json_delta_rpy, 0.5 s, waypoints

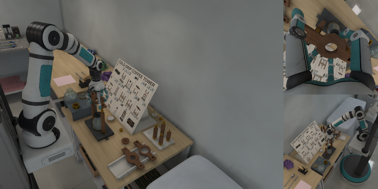R 439 245 282, 0 -1 -100, 29 96 0, 147, tips 0 -101 142, 47 -15 147, 57 78 144, -27 38 147, -44 -14 147. Base. Camera 35 -762 1012, 51 67 -54, 82 -57 6

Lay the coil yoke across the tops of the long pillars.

{"arm": {"position": {"x": 4.0, "y": 25.5, "z": -22.1}, "rotation": {"roll": 0.5, "pitch": 0.0, "yaw": 0.0}, "grip": 0.83, "thumb": {"thumb_x": 0.0, "thumb_y": 0.1, "thumb_z": 0.1}, "index": {"index_x": -8.9, "index_y": 3.2, "index_z": -1.4}, "middle": {"middle_x": -0.6, "middle_y": 0.3, "middle_z": 0.3}, "ring": {"ring_x": 3.6, "ring_y": -7.5, "ring_z": -1.8}, "little": {"little_x": 7.3, "little_y": 3.9, "little_z": -1.7}}, "base": {"forward": -0.1, "left": 0.2, "turn_left": 0.0}}
